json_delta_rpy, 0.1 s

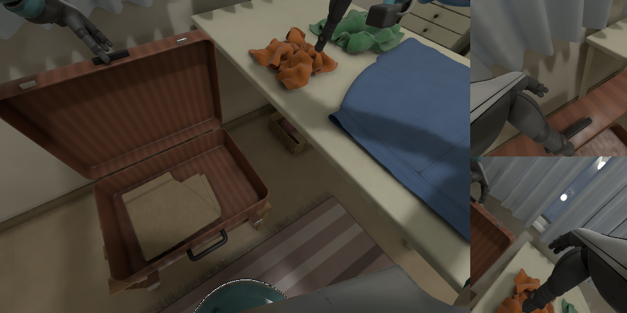R 608 -244 954, 47 14 -87, 83 26 49, 96, tips 15 -12 123, 22 106 124, 4 106 125. L 779 175 855, -13 -45 -88, -96 -17 22, 96, tips 15 12 123, 21 -106 124, 4 -107 125. Base. Head -14 58. Camera 242 -17 1125, 51 -13 -85, -24 -97 0

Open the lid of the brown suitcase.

{"left": {"position": {"x": 2.4, "y": 0.6, "z": 0.0}}}
